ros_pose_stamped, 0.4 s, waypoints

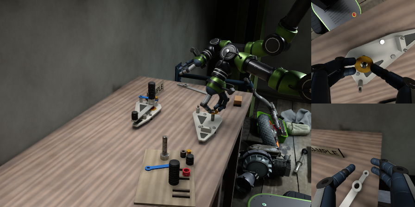R 664 -368 81, 81 12 -58, 14 -99 -1, 36, tips 0 -27 145, 12 26 146, -12 26 146. L 450 61 61, 0 0 -100, 63 78 0, 29, tips 0 24 129, 12 -23 131, -12 -22 131. Base. Camera 396 1188 596, 24 -88 -41, -97 -26 0
right_pose: {position: {x: 0.6638, y: -0.3676, z: 0.0811}, orientation: {x: -0.886, y: -0.062, z: -0.458, w: 0.038}}
right_gripper: {position: 0.0358}
right_thumb: {thumb_x: 0.0000, thumb_y: -0.0271, thumb_z: 0.1453}
right_index: {index_x: 0.0115, index_y: 0.0259, index_z: 0.1464}
right_middle: {middle_x: -0.0115, middle_y: 0.0257, middle_z: 0.1465}
left_pose: {position: {x: 0.4496, y: 0.0611, z: 0.0608}, orientation: {x: -0.333, y: -0.943, z: 0.001, w: 0.001}}
left_gripper: {position: 0.0286}
left_thumb: {thumb_x: 0.0000, thumb_y: 0.0236, thumb_z: 0.1293}
left_index: {index_x: 0.0115, index_y: -0.0225, index_z: 0.1306}
left_middle: {middle_x: -0.0115, middle_y: -0.0216, middle_z: 0.1309}
base: {forward: 0.0000, left: 0.0000, turn_left: 0.000}

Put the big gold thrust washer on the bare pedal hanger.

right_pose: {position: {x: 0.6638, y: -0.3677, z: 0.0810}, orientation: {x: -0.886, y: -0.062, z: -0.458, w: 0.038}}
right_gripper: {position: 0.0356}
right_thumb: {thumb_x: 0.0000, thumb_y: -0.0264, thumb_z: 0.1453}
right_index: {index_x: 0.0115, index_y: 0.0260, index_z: 0.1463}
right_middle: {middle_x: -0.0115, middle_y: 0.0259, middle_z: 0.1463}
left_pose: {position: {x: 0.4499, y: 0.0614, z: 0.0319}, orientation: {x: -0.333, y: -0.943, z: 0.001, w: 0.001}}
left_gripper: {position: 0.0136}
left_thumb: {thumb_x: 0.0000, thumb_y: 0.0176, thumb_z: 0.1262}
left_index: {index_x: 0.0115, index_y: -0.0178, index_z: 0.1290}
left_middle: {middle_x: -0.0115, middle_y: -0.0168, middle_z: 0.1287}
base: {forward: 0.0001, left: 0.0000, turn_left: 0.000}
